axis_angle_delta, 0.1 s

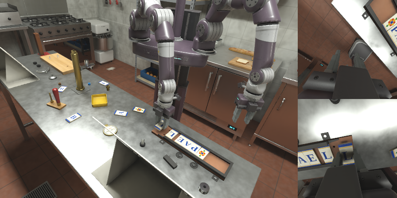R 379 89 44, -1 -1 -100, -34 -94 2, 36. L 303 434 143, -1 0 -100, 25 -97 0, 43. Base. Camera 1039 241 639, -79 -27 -55, -37 93 6

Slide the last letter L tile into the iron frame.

right position: 0.1 0.3 -1.4; rotation: 0.78 -0.62 -0.05 0.4; gripper: 3.0
left position: 0.0 0.0 0.0
base: 0.0 0.0 0.0
